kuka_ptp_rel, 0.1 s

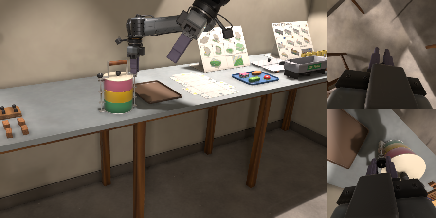R joints -1 -9 32 91 62 -82 122, 299 -431 986, 0 1 -100, 58 82 1, 25. L joints 73 64 -96 136 -62 -52 115, 411 246 1239, 56 0 -83, -47 -83 -32, 14. Torso joints 751. Base. Camera 777 1030 1469, -37 -84 -41, -92 38 4

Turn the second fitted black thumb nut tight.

R: PTP_REL {A1 0.00, A2 -0.02, A3 0.02, A4 0.00, A5 0.04, A6 0.05, A7 -0.01}
R: GRIP(40.5)
